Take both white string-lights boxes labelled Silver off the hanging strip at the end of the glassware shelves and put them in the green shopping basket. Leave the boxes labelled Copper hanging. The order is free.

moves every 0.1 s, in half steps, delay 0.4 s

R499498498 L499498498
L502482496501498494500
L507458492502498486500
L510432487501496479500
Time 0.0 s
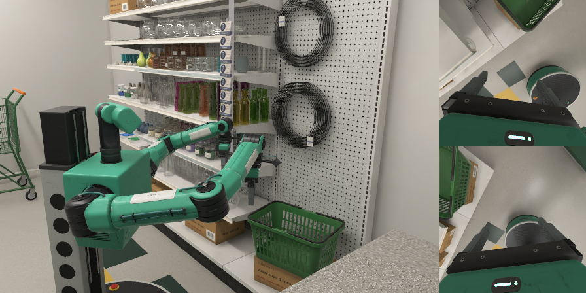C515 R530636577500600500487500401110e492604495 L505646702499600500488500401110e424624733

L515412483502494470500
L519398483503494465500
L518392481503492465500
L514390482503492465500
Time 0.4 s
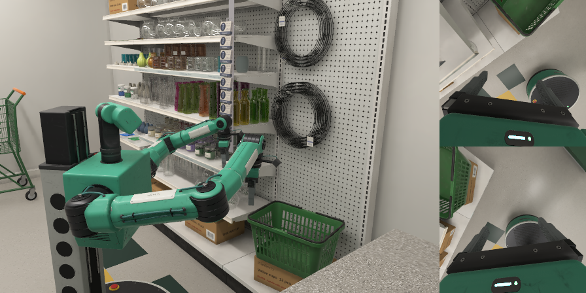C515 R530636577500600500487500401110e492604495 L506638701509600501490501401110e425624733

L511392481506492465500
L509390483506490465500
L506390485506490465500
L503390488506490465500
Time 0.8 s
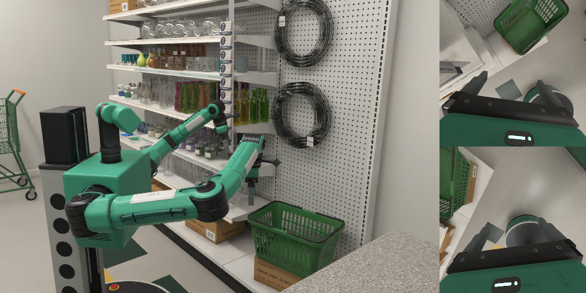C515 R530636577500600500487500401110e492604495 L511615697535594504497506400110e428619732

L500390490509490465500
L495390494509488465500
L492388496509488465500
L488390501509488465500e515468491
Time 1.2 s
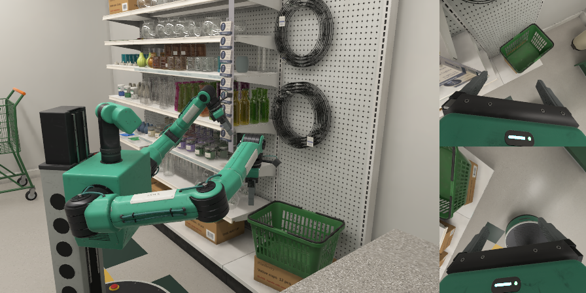C515 R530636577500600500487500401110e492604495 L512590694558581512507510401110e432611731

L485390504509488465500
L483392511510486467500
L479392516510486467500
L477392520510486467500
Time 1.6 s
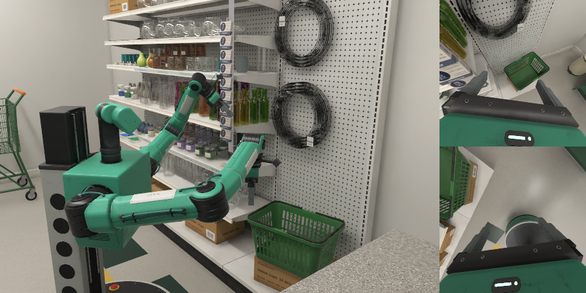C515 R530636577500600500487500401110e492604495 L511566694575562523519514403110e435603729

L477390526512486466500
L476392528512486466500e504478492
L474392532512486466500e504480492
L474392535512488466500e501480492
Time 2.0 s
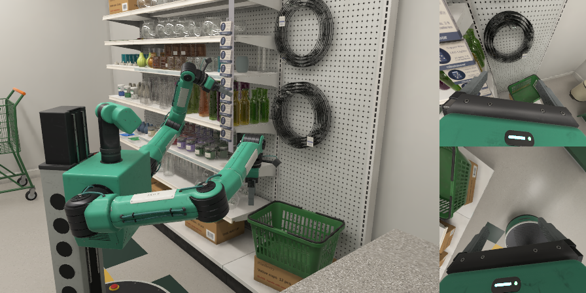C515 R530636577500600500487500401110e492604495 L507542698585540536533514407110e436594727

L474392538512488466500e500480493
L473392541510486464500e500480493
L475394542510488467500e500482493
L473396544510488467500e500484493
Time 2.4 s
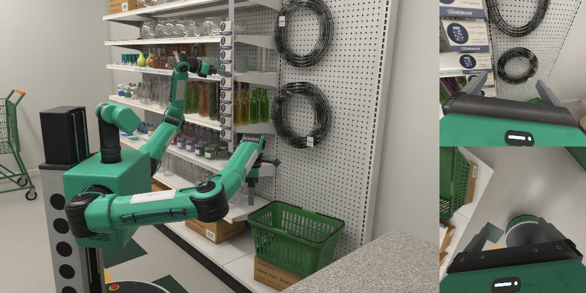C515 R530636577500600500487500401110e492604495 L502518705587514547545512412110e436589725

L474400545512488466500e501486494
L478414537510490470500e504490495
L482434529507492477500
L489460516505496486500
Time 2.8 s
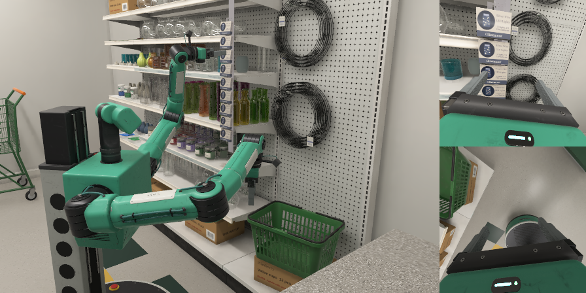C515 R530636577500600500487500401110e492604495 L496495715583489555556505417110e436584723

L495482506
hold
hold
hold
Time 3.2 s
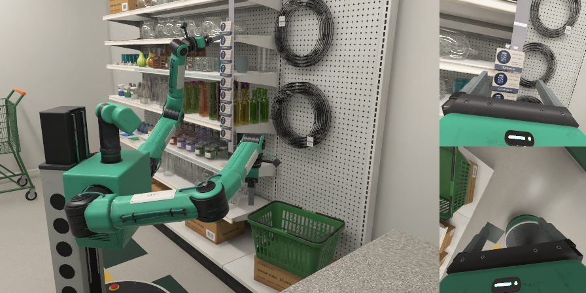C515 R530636577500600500487500401110e492604495 L493481722576473559561500421110e436581721

hold
hold
L494496495
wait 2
L498496497
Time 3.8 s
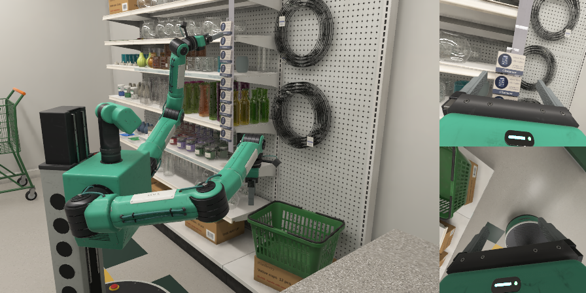C515 R530636577500600500487500401110e492604495 L493481722576473559561500421110e436581721

hold
L500496500
L511488514
L526480528
L539474538
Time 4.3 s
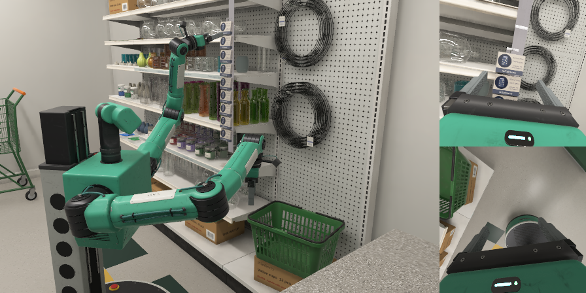C515 R530636577500600500487500401110e492604495 L493480722576473559561500421110e436581721

L543472543
L541476537
L535480529
L526484520
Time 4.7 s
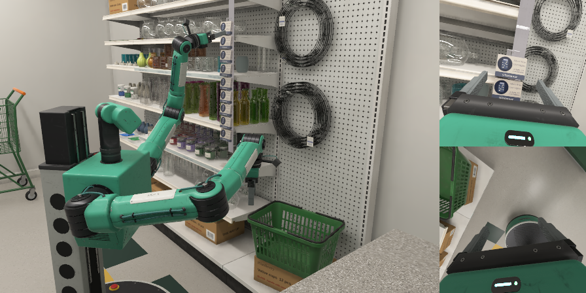C515 R530636577500600500487500401110e492604495 L499477728576473559561500421110e437578720

L518488514
L508494507
hold
hold
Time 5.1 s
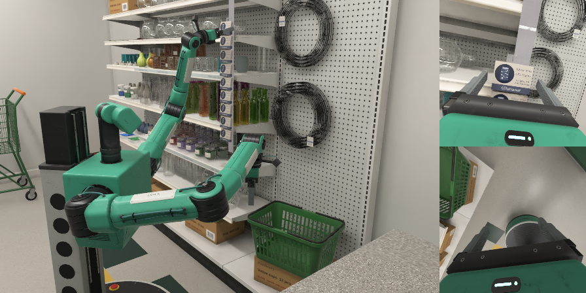C515 R530636577500600500487500401110e492604495 L507473736576473559561500421110e439575717

L496496498502500499465
hold
hold
hold
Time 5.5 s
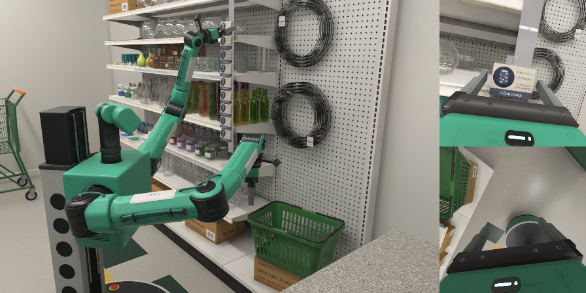C515 R530636577500600500487500401110e492604495 L509472737576473559561500421110e440575717

L496496495
L496492495
L494488495
L494488495500500500490
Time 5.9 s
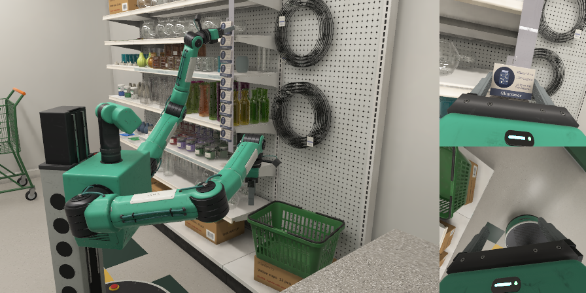C515 R530636577500600500487500401110e492604495 L509472737576472559561500421083e440575717

L491490495e509496495
L488492491
L486492488
L474492480
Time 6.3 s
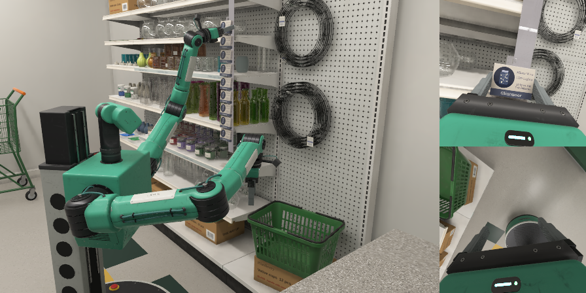C515 R530636577500600500487500401110e492604495 L508471736576472559561500421082e440574716

L462492471
L453494465
L456498469
L473500481
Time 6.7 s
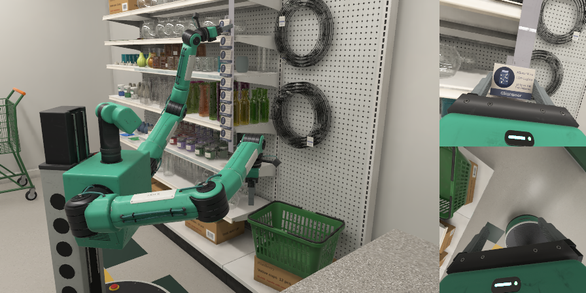C515 R530636577500600500487500401110e492604495 L505470734576472558561500421082e440573716

hold
hold
hold
L490522493495504504500
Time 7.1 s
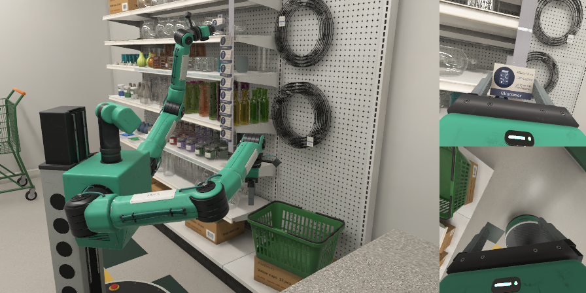C515 R530636577500600500487500401110e492604495 L497469728576472559561500421082e438573717

L484550489490508507500
L480576490487512510500
L479596486484516512500e492560532
L477606483484518515500e492566532
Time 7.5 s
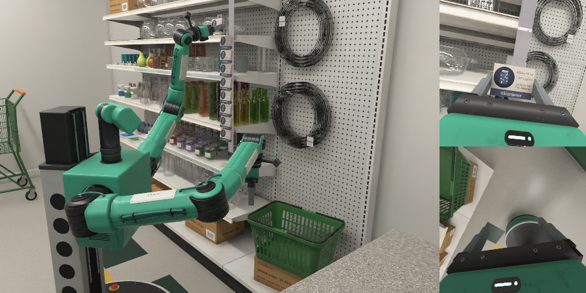C515 R530636577500600500487500401110e492604495 L497472728577474558560499420082e437574717

L480606480481520515500
L481606479481520515500
L484608479483518513500
L489610479484518512500
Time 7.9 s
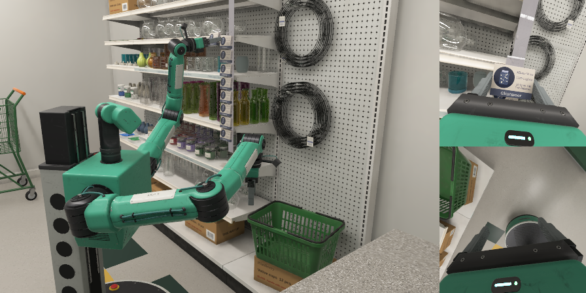C515 R530636577500600500487500401110e492604495 L493492725585487551551495414082e434587724

L490610477483518511500
L492608476481518512500
L496606475483518511500
L499606473485516509500
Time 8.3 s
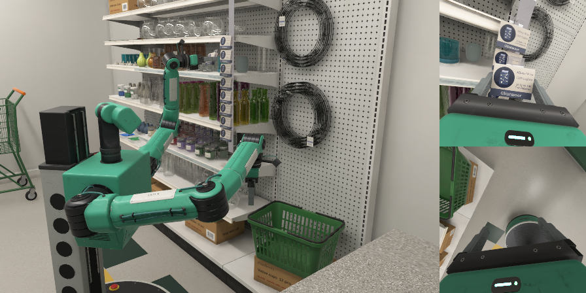C515 R530636577500600500487500401110e492604495 L490517720592501540539487409082e430602730

L502606473483516508500
L506604472483516508500e468586502
L509602473485514507500e460584498
L514604472486514505500
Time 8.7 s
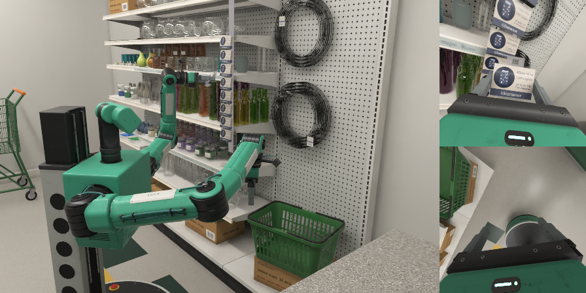C515 R530636577500600500487500401110e492604495 L489542715596512527529477407082e425620733

L518602471486514505500
L521602469486512505500
L524598469486512505500
L530596470487510503500e460572478
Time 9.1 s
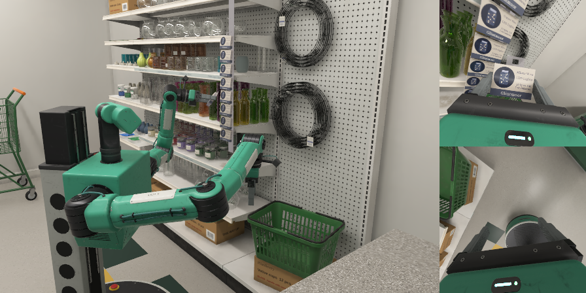C515 R530636577500600500487500401110e492604495 L492565709597518514520467408082e417639732

L534594469487508503500e457564477
L538594468490508503500
L541592468490508503500
L547590469488506501500
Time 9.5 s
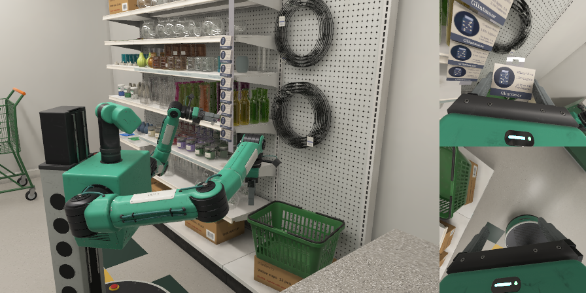C515 R530636577500600500487500401110e492604495 L498588703597522504513458410082e409656728

L551588471490504503500
L554586471490504503500e483518488
L556582472492502503500
L561580471492500503500
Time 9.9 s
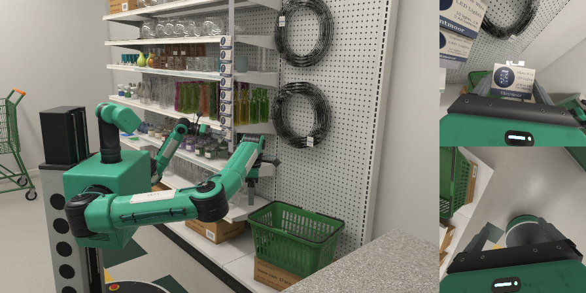C515 R530636577500600500487500401110e492604495 L508610696597524497510451414082e402668723

L565574473492500503500
L569572475494498505500
L572572475496498508500
L574570475496496508500
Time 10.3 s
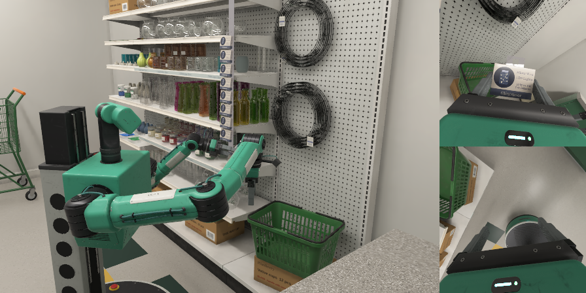C515 R530636577500600500487500401110e492604495 L522629690596526494510445417082e401671721

L577568479496494511500e565468516
L580564479497494512500e576458517
L581560481498494514500e583458512
L577556486499492516500e586458507
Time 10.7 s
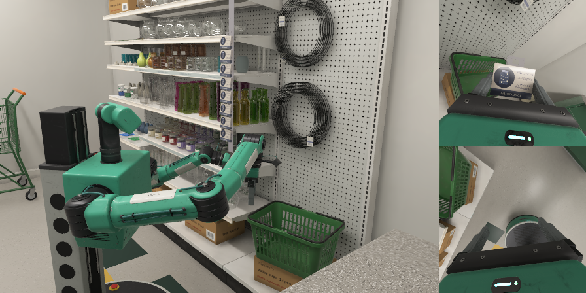C515 R530636577500600500487500401110e492604495 L538646684595531494514442420082e410668723

L570550492499492516500e583490489
L570548496499490518500e584554455
L579550495498490524500e599578429
L585554490499490528500
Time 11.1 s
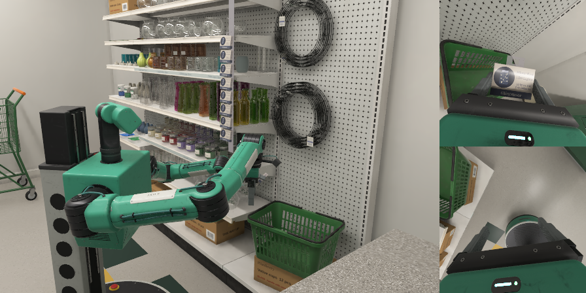C515 R530636577500600500487500401110e492604495 L556661679591541498524442422082e428660725

L582550492500490530500
R496498498 L576546497500488533500
L567540502498490534500
L560534502497492535500
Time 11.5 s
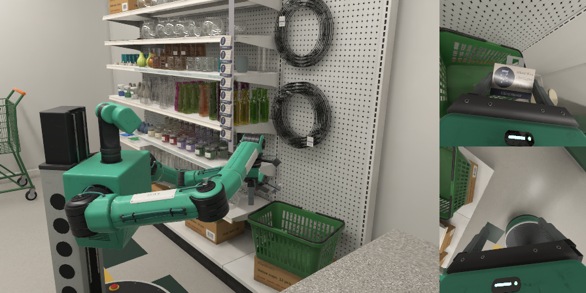C515 R530636577500600500487500401110e492604495 L574674677582557503539447425082e448672713

L554530504498492537500
R499498498 L546528505500492536500
L542526505498492534500
L536522508496494534500
